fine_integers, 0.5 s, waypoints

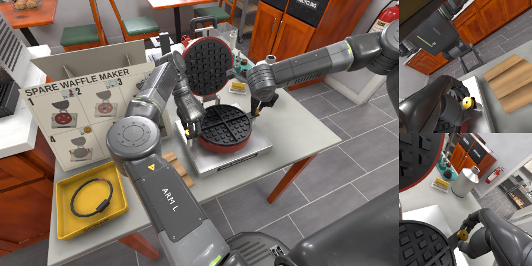R 530 -143 901, 0 0 -100, 50 -87 0, 23, tips 14 27 124, 24 65 126, 6 65 125, -10 43 56, -22 41 51. L 531 133 900, 0 0 -100, 97 22 0, 24, tips 15 -27 125, 24 -65 126, 6 -65 126, -10 -43 56, -22 -41 51. Base. Camera 133 266 1394, 59 -25 -77, -39 -92 0
52990,-14268,90065,30342,8117,25,2305,1439,2703,12431,2377,6535,12567,552,6481,12538,-997,4250,5602,-2176,4140,5074,53068,13310,90048,-19587,-24553,89,2371,1501,-2652,12458,2351,-6517,12566,591,-6528,12553,-989,-4319,5573,-2160,-4131,5107,0,0,0

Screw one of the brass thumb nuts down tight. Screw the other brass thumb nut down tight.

52927,-14259,90097,22754,21659,-62,3216,1433,2234,12423,2369,6991,12567,551,7023,12540,-997,4050,5852,-2176,3990,5374,52926,13383,90093,-5459,-30912,51,3319,1552,-2211,12450,2338,-7104,12545,592,-7055,12537,-987,-4150,6140,-2112,-3922,5470,-20,-18,-3
